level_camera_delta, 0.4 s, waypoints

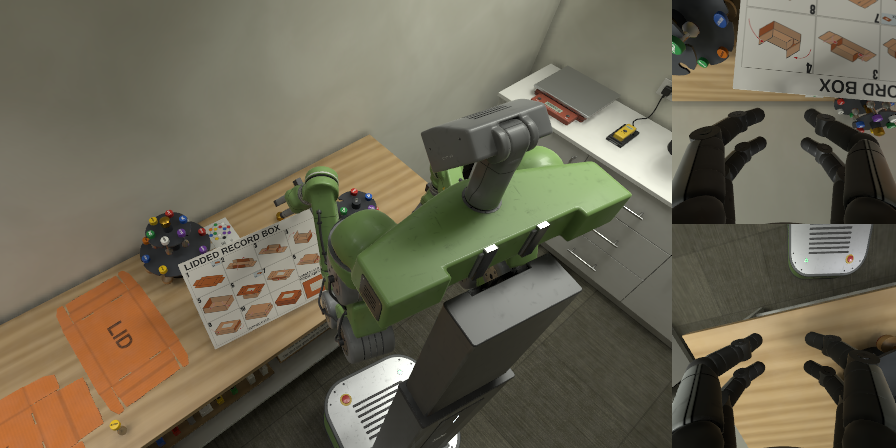R 359 1191 949, 0 100 0, -89 0 -45, 46, tips 18 -31 146, 18 31 147, -18 31 147, -18 -31 147. L -85 998 847, -33 81 48, -82 1 -58, 43, tips 19 29 147, 18 -29 146, -18 -28 146, -18 28 147. Base. Camera 1324, 3 79 61, 100 -4 0

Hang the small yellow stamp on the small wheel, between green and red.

R500500500500500500501t500500500i500500500m500500500r500500500 L390501396493472494499t500500500i500500500m500500500r500500500 B500500500
